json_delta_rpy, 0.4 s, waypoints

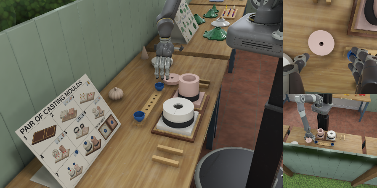R 534 56 919, 0 0 -100, -32 95 0, 129, tips 0 -78 176, 30 75 178, 0 75 178, -30 75 178. Base. Camera -223 1162 1619, 55 -63 -54, -78 -62 -7

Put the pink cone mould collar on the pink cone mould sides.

{"arm": {"position": {"x": -13.0, "y": -44.4, "z": -34.5}, "rotation": {"roll": 0.0, "pitch": -0.1, "yaw": 0.4}, "thumb": {"thumb_x": 0.0, "thumb_y": -0.1, "thumb_z": -0.1}, "index": {"index_x": 0.0, "index_y": -0.5, "index_z": -0.2}, "middle": {"middle_x": 0.0, "middle_y": 0.1, "middle_z": -0.1}, "ring": {"ring_x": 0.0, "ring_y": 0.0, "ring_z": -0.2}}, "base": {"forward": 0.2, "left": 0.0, "turn_left": 0.0}}
